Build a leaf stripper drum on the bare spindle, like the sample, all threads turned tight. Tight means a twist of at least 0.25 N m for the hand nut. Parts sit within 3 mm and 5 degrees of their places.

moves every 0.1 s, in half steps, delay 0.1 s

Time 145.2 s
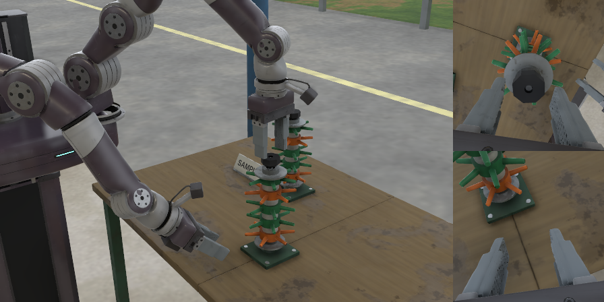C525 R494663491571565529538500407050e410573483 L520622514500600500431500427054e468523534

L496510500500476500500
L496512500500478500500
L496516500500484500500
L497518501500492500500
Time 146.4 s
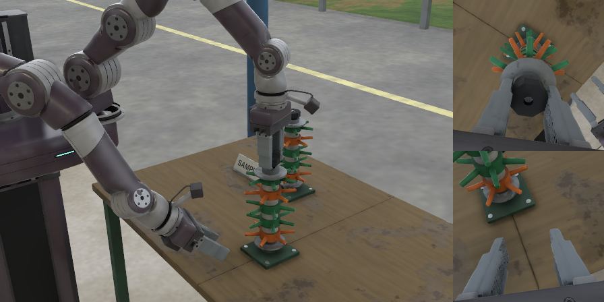C525 R494663491571565529538500407050e410573483 L520628514499600500446500416038e470526533

L498498499499524497490
L498498499500568500490
L498498499500600500500
L498498499500612500500
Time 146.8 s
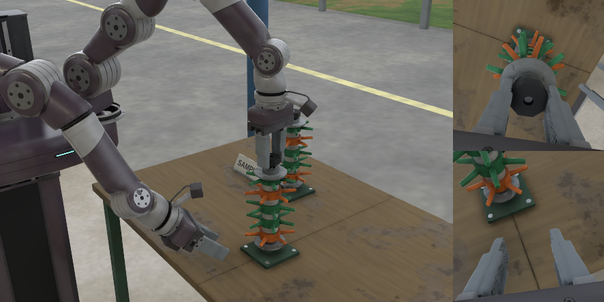C525 R493663491571564529538500407050e410573483 L520628514500600500417500444038e470526533

L498498499501614498500
L498498499501614498500
L498498499501612498500
L498498499501614498500
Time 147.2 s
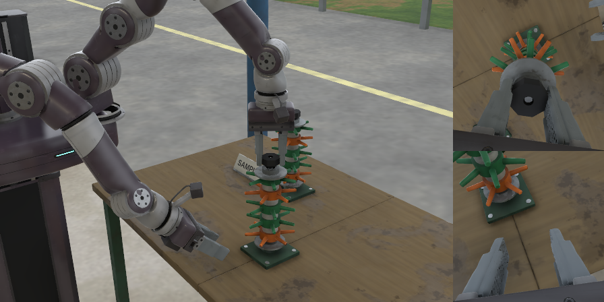C525 R494663491571565529538500407050e410573483 L520628514500600500401500513038e470526533

L498498499501614498500
L498498499501612498500
L498498499501612498500
L498498499501614498500
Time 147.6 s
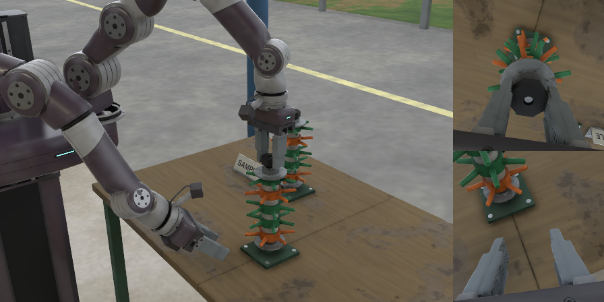C525 R494663491571564529538500407050e410573483 L520628514499600500441500581038e470526533

L498498499501614498500
L498498499499612497500
L498498499499612497500
L498498499501612498500
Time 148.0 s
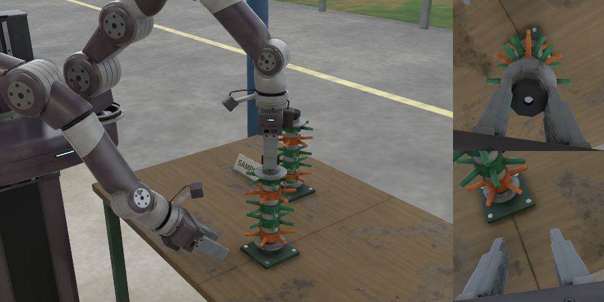C525 R494663491571564529538500407050e410573483 L520629514499600500530500595038e470526533

L498498499499612497500
L498498499499612497500
L498498499499614497500
L499498497499612497500
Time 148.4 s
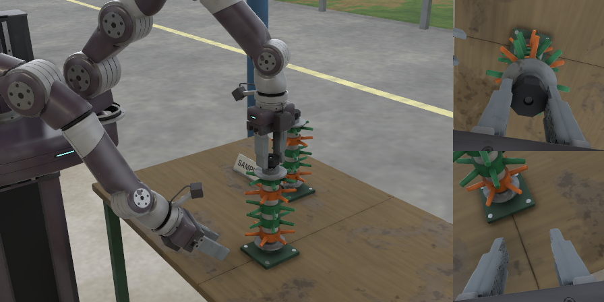C525 R494663491571564529538500407050e410573483 L520629514499600500585500553038e470526533

L499498497499612497500
L499498497499612497500
L498498499499614497500
L498498499498614499500
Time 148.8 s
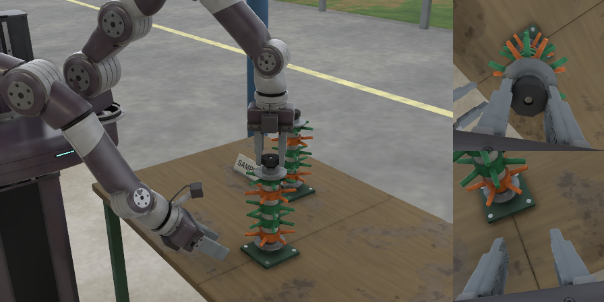C525 R494663491571564529538500407050e410573483 L520629514499600500597501474038e470526533

L498498499498612499500
L496498498499612497500
L496498498498612499500
L496498498498612499500
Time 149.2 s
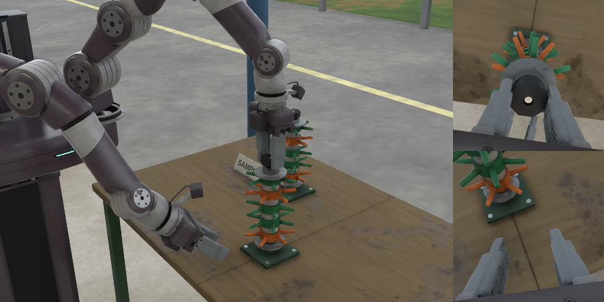C525 R494663491571565529538500407050e410573483 L520629514500600500547500412038e470526533

L496498498498588499500
L496498498498546499500
hold
hold
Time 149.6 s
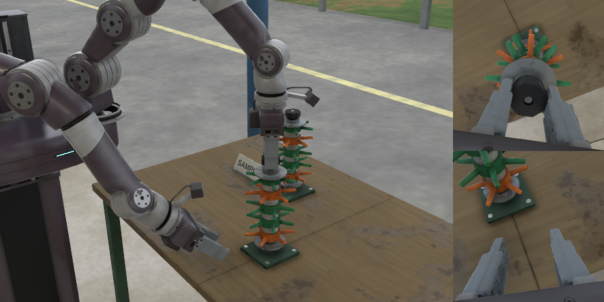C525 R494663491571565529538500407050e410573483 L520629514500600500498500400038e470526533

L496498498498500499514
hold
hold
L497498501500498500500
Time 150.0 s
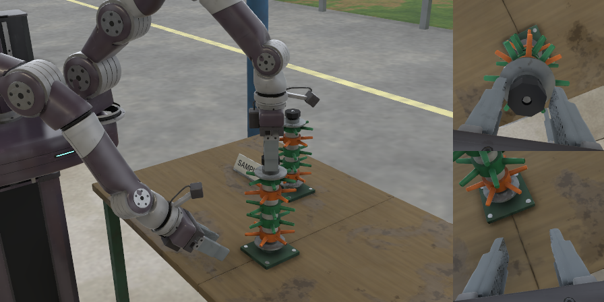C525 R494663490571564529538500407050e410573483 L520629514500600500498500400052e470526533

L497498501500492500500
L497496501500456500500
L497496501500416500500
L497498501500396500500
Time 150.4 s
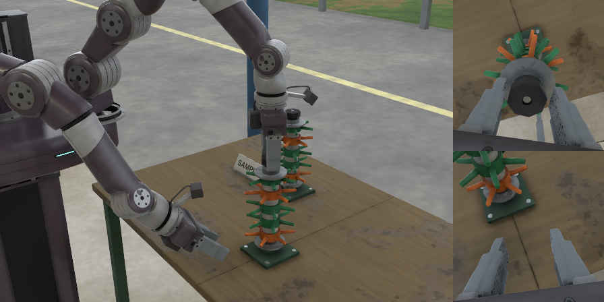C525 R494663491571564529538500407050e410573483 L520629514500600500528500404052e470526533

L497498501500392500500
L497498501498392499500
L497496501498392499500
L497496501500392500500
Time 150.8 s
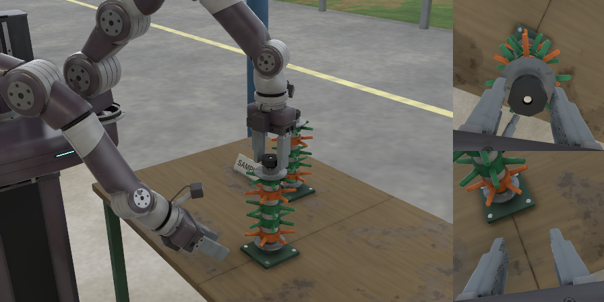C525 R494663491571564529538500407050e410573483 L520629514500600500583500444052e470526533

L496498500500392500500
L496500500500394500500
L497498501499394502500
L497498501499392502500
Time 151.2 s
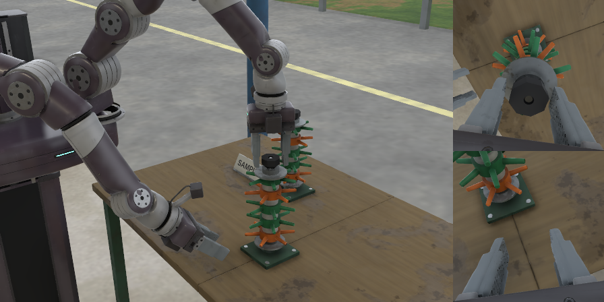C525 R494663491571564529538500407050e410573483 L520629514500600500598500518052e470526533

L497498501500390500500
L497498501500390500500
L496496500498392499500
L496496500498392499500
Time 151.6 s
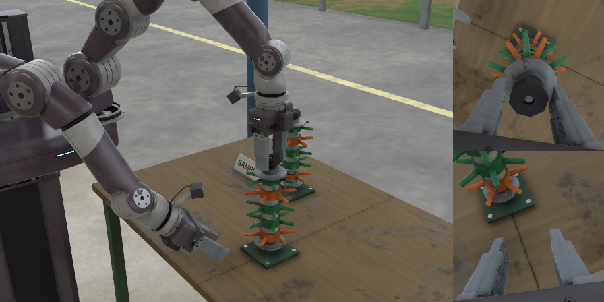C525 R494663491571564529538500407050e410573483 L520629514500600500556500583052e470526533

L498498499500394500500
L498498499500392500500
L497498501500392500500
L497496501498392499500
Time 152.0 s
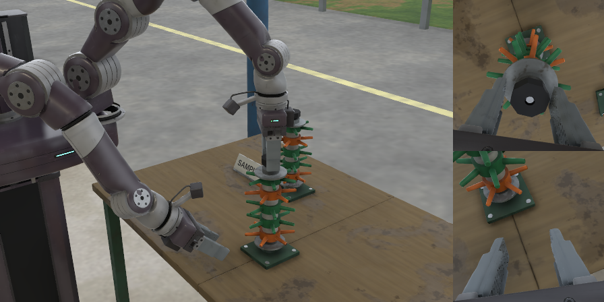C525 R494663491571565529538500407050e410573483 L520629514500600500482500598052e470526533

L497496501498392499500
L497498501498392499500
L497498501500392500500
L497498501499392502500
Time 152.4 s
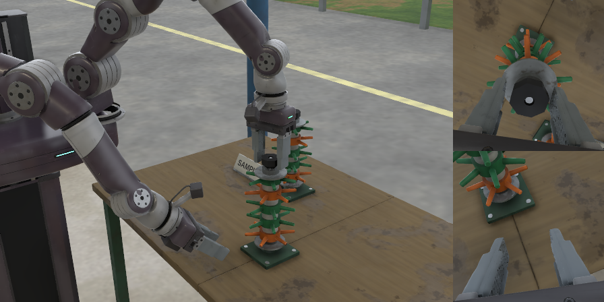C525 R494663491571564529538500407050e410573483 L520629514500600500412500548052e470526533

L496498500500394500500
L496498500500392500500
L496498500498392499500
L497498501498392499500
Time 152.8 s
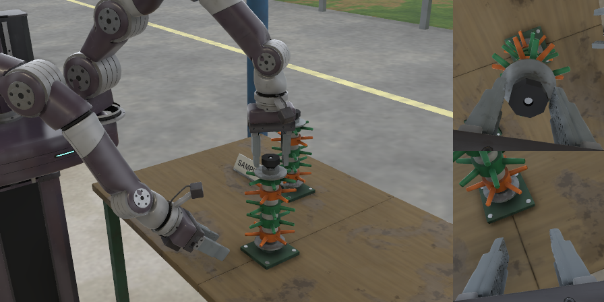C525 R494663491571564529538500407050e410573483 L520629514500600500404500472052e470526533

L497496501500400500500
L497496501500434500500
hold
hold
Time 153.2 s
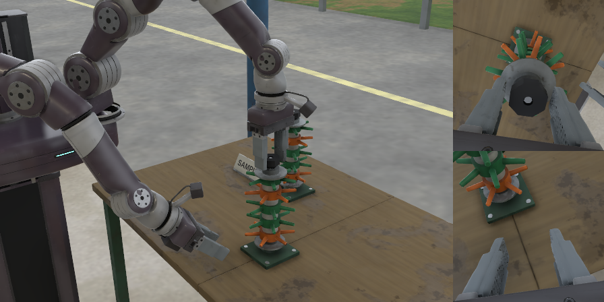C525 R494663491571564529538500407050e410573483 L520629514500600500428500430052e470526533

L498498499500500500460
L498498499500500500460
L497498501500500500460
L496498500500502500490
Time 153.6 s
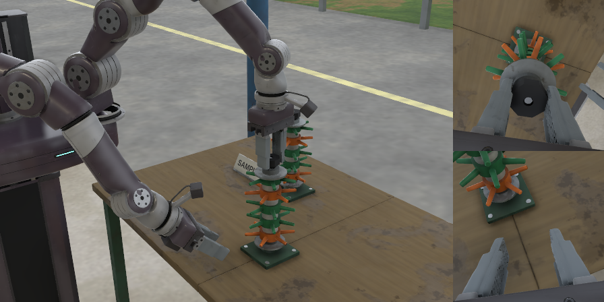C525 R494663491571565529538500407050e410573483 L520629514500600500428500430038e470526533

L496498500500508500490
L496498500501546498490
L496498500501590498500
L497498501501612498500
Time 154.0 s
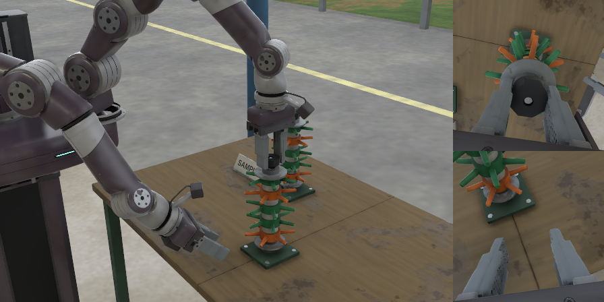C525 R494664491571565529538500407050e410573483 L520629514500600500415500448038e470526533

L497498501501614498500
L497498501501614498500
L497498501501616498500
L497498501501616498500
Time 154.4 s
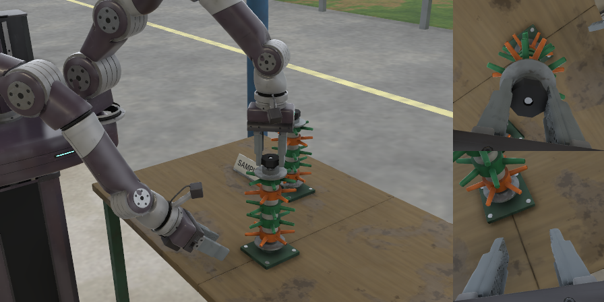C525 R493663491571564529538500407050e410573483 L520629514499600500407500538038e470527533

L498498499501616498500
L500498500501616498500
L500498500499614497500
L500498500499616497500
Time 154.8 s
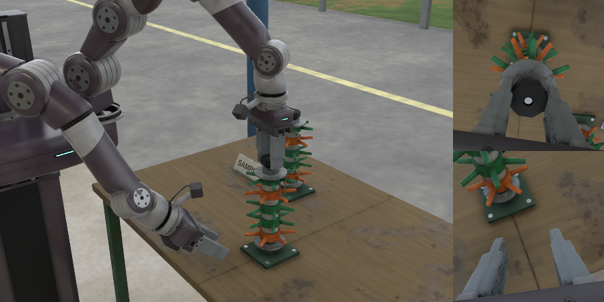C525 R493663491571564529538500407050e410573483 L520629514499600500457500590038e470527533

L500498500499616497500
L501498498499616497500
L501498498499616497500
L499498497499614497500
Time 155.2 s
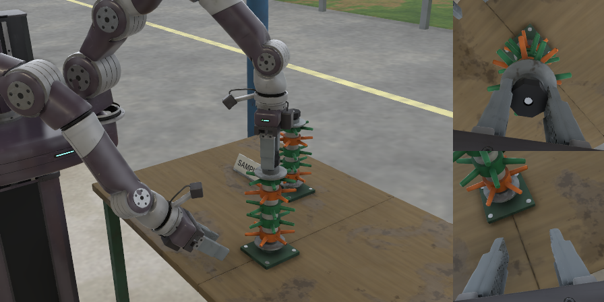C525 R493663491571564529538500407050e410573483 L520629514499600500547500588038e470527533

L499498497499614497500
L499498497498614499500
L499498497498616499500
L499498497498616499500
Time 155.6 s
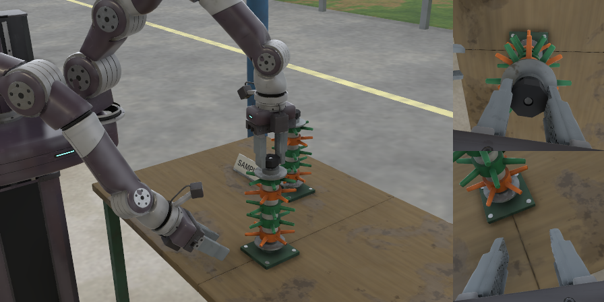C525 R494663491571564529538500407050e410573483 L520629514500600500597500524038e470527533

L499498497498616499500
L497498497498616499500
L497498497498616499500
L497498497500614500500
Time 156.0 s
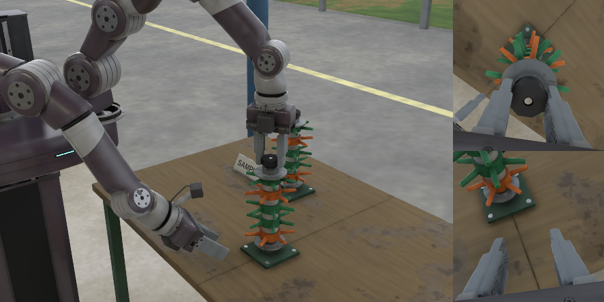C525 R494663491571565529538500407050e410573483 L520629514500600500583500444038e470527533

L497498497500614500500
L497498497500614500500
L496498498500608500500
L496498498500570500500
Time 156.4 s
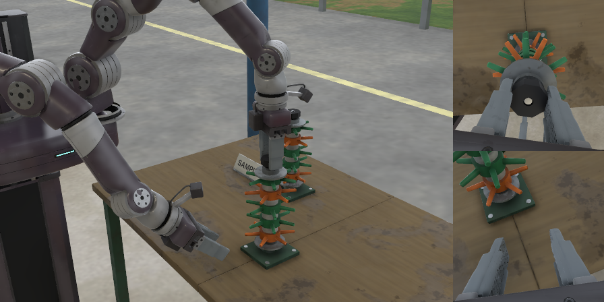C525 R494663491571565529538500407050e410573483 L520629514500600500516500401038e470527533

Le504492500
L496498498500504500500
hold
hold
